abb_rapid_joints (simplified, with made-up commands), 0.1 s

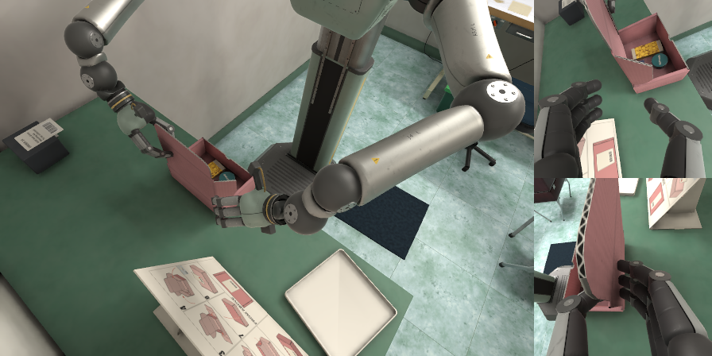R joints 72 34 -79 59 -65 31 115, 637 -114 947, -4 73 -68, 100 3 -3, 3, tips 0 -21 144, 23 0 146, 0 0 146, -23 -1 146. L joints 81 41 -94 72 -50 33 102, 642 135 968, 4 -71 -70, -89 29 -34, 60, tips 0 40 145, 23 -38 146, 0 -38 146, -23 -38 147. Torso joints 795. Base. Camera 867 364 1577, -46 -30 -84, -63 78 7
T_ROB_R: MoveAbsJ [72.1,33.5,-79.1,59.5,-65.4,31.1,115.3], v10, fine, tool0;
T_ROB_R: g_MoveTo 3.1;
T_ROB_R: Set_thumb [0.0,-20.9,144.3];
T_ROB_R: Set_index [23.0,0.4,145.9];
T_ROB_R: Set_middle [0.0,-0.2,145.9];
T_ROB_R: Set_ring [-23.0,-1.1,145.7];
T_ROB_L: MoveAbsJ [80.8,41.0,-93.9,71.9,-50.1,33.0,102.5], v10, fine, tool0;
T_ROB_L: g_MoveTo 59.7;
T_ROB_L: Set_thumb [0.0,39.8,145.0];
T_ROB_L: Set_index [23.0,-37.8,146.3];
T_ROB_L: Set_middle [0.0,-37.6,146.5];
T_ROB_L: Set_ring [-23.0,-37.6,146.6];
Set_torso [794.7];
Set_base [0.0,0.0,0.0];

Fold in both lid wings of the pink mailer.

T_ROB_R: MoveAbsJ [72.1,33.6,-79.0,59.7,-65.5,31.0,115.3], v10, fine, tool0;
T_ROB_R: g_MoveTo 0.0;
T_ROB_R: Set_thumb [0.0,-9.7,140.2];
T_ROB_R: Set_index [23.0,-4.9,143.6];
T_ROB_R: Set_middle [0.0,-4.4,144.4];
T_ROB_R: Set_ring [-23.0,-9.3,141.5];
T_ROB_L: MoveAbsJ [78.2,36.4,-91.2,63.0,-54.8,36.4,114.3], v400, fine, tool0;
T_ROB_L: g_MoveTo 60.0;
T_ROB_L: Set_thumb [0.0,39.7,145.1];
T_ROB_L: Set_index [23.0,-38.1,146.4];
T_ROB_L: Set_middle [0.0,-38.0,146.5];
T_ROB_L: Set_ring [-23.0,-37.4,146.3];
Set_base [0.0,0.1,0.0];
